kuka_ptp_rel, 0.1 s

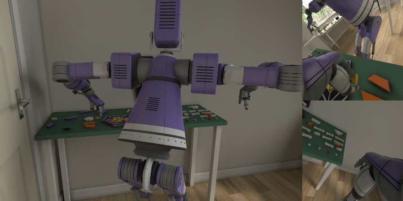R joints 115 113 -90 129 84 -50 8, 360 -405 161, 0 0 -100, 98 18 0, 72, tips 15 -12 123, 15 106 124, 6 44 74, -10 40 66. L joints 118 117 -112 107 119 -83 -114, 183 450 57, -1 0 -100, 11 99 0, 10, tips 15 -30 124, 16 -65 125, 6 -44 63, -10 -42 56. Torso joints 406. Base. Camera -866 -209 469, 93 27 -25, 28 -96 1

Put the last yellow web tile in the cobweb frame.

R: PTP_REL {A1 0.04, A2 0.06, A3 0.08, A4 0.05, A5 0.06, A6 -0.06, A7 -0.02}
R: GRIP(71.7)
L: PTP_REL {A1 0.60, A2 0.96, A3 -0.54, A4 3.14, A5 -0.49, A6 6.74, A7 9.57}
L: GRIP(0.0)
